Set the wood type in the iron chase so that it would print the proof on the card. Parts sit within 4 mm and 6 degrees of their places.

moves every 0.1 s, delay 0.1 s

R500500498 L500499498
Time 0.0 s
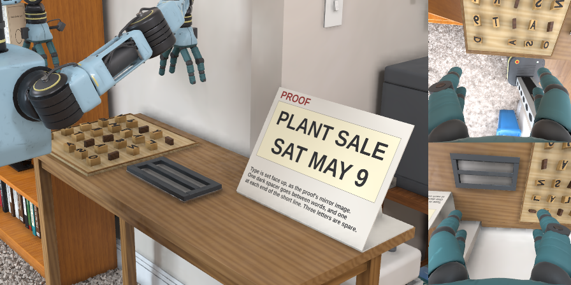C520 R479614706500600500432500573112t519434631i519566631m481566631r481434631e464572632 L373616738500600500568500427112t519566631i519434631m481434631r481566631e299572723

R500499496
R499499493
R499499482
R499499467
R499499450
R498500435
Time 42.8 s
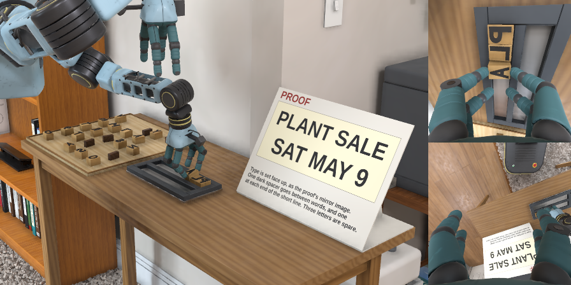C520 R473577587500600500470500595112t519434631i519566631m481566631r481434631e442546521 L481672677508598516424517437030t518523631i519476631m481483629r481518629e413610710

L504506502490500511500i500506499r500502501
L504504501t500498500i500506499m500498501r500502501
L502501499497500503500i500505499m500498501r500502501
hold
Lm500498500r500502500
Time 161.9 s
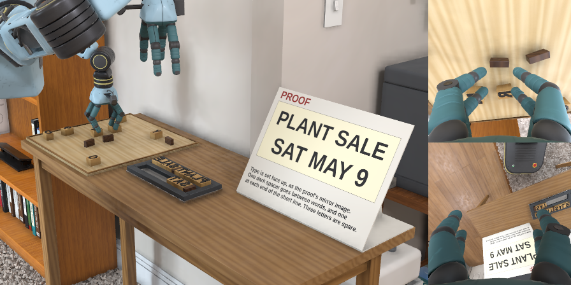C520 R473577587500600500470500595112t519434631i519566631m481566631r481434631e442546521 L414670762496600506413500451039t519528631i519472631m481473631r481528631e353571756

hold
L500507497t500502500i500498500m500498500r500502500
L501514497
L501517497m500498500
L501515498
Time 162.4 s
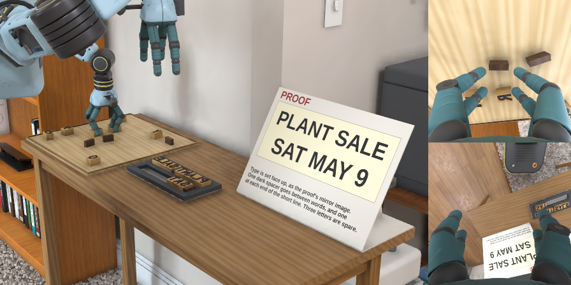C520 R473577587500600500470500595112t519434631i519566631m481566631r481434631e442546521 L414673761496600505413499451042t519530631i519471631m481471631r481529631e352576754

hold
L500505499
hold
hold
hold
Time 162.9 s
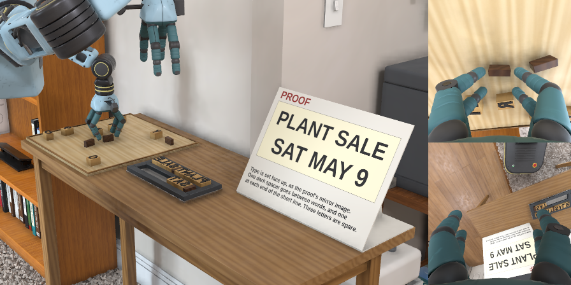C520 R473577587500600500470500595112t519434631i519566631m481566631r481434631e442546521 L414675761496600506413500451043t519530631i519471631m481471631r481529631e351580753

Lt500495500i500505500m500505500r500496500
hold
Lt500495500i500505500m500505500r500496500
Lt500496500i500505500m500504500r500496500
Lt500497500m500503500r500496500
Lt500496499i500505499m500505499r500496499
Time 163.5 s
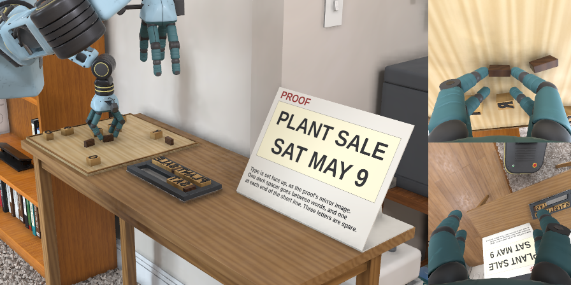C520 R473577587500600500470500595112t519434631i519566631m481566631r481434631e442546521 L414675761496600506413500451032t519524631i519476631m481477631r481524631e351580753

Lt500494498i500509497m500509497r500492498
Lt500491497i500513496m500511496r500490497
Lt500492498
Lt500492498m500505499r500494499
L499498499t500493498i500511497m500501500r500499500
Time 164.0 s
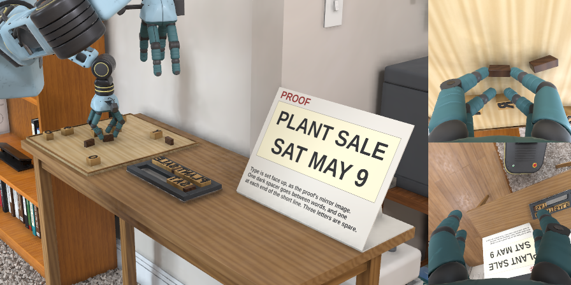C520 R473577587500600500470500595112t519434631i519566631m481566631r481434631e442546521 L414675761496600506413500451029t519522631i519477631m481487627r481514628e351580753

L499492499t500494499i500510498m500498502r500502501
L500485499t500495499i500508498m500496502r500504501
L503473494t500496500i500507499m500495502r500505502
L508466485501499499500t500497500i500505499m500495502r500505502
L518470467501498498500i500504499m500496501r500505501
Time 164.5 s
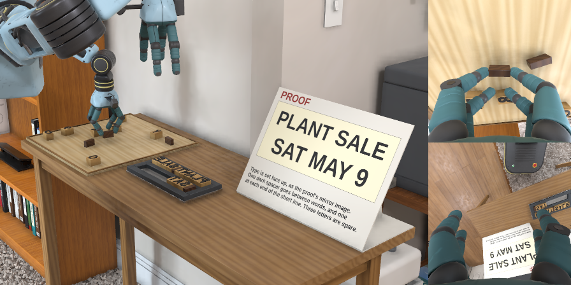C520 R473577587500600500470500595112t519434631i519566631m481566631r481434631e442546521 L415669760497600506413500451030t519523631i519476631m481484630r481518630e352573755

L527480451501497498500t500498499m500496501r500504501e502533493
L537490437501496497500i500503499
L543495428502496497500m500497500r500502500
L547498423502496496500t500497499i500505499m500499500r500501500
L549498420502496496500t500495499i500508498m500504499r500497499
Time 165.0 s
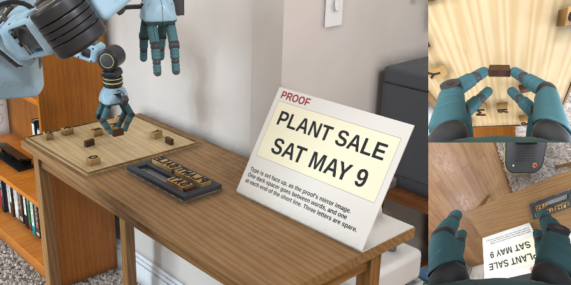C520 R473577587500600500470500595112t519434631i519566631m481566631r481434631e442546522 L428664737499600508415503447031t519523631i519476631m481480630r481522630e356593750

L549498419502496496500t500493498i500511497m500507498r500493498
L549498419502496496500i500512497m500508498r500492498
L548498420502496495500i500511498m500504499r500495499
L547498420502496495500t500495499i500509498m500501500r500499500
L547500420502495496500t500496499i500507498m500497501r500503501
